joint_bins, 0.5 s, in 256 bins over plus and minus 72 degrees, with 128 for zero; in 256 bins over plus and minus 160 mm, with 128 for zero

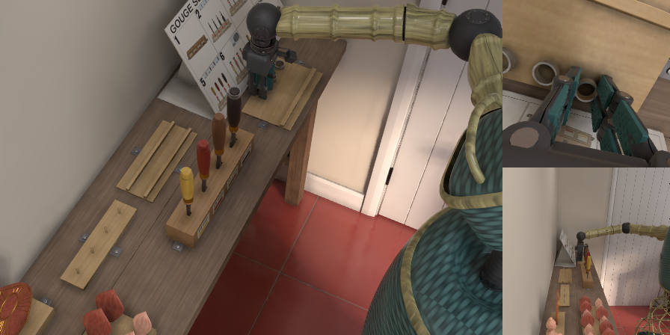R joints 83 45 85 82 87 80 -165, 857 -311 27, 0 0 -100, -38 93 0, 25. Torso joints 625. Base. Camera -61 630 1497, 41 -41 -81, -68 -74 3

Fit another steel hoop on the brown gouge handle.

129 128 129 129 128 130 129 0 129 128 128 128
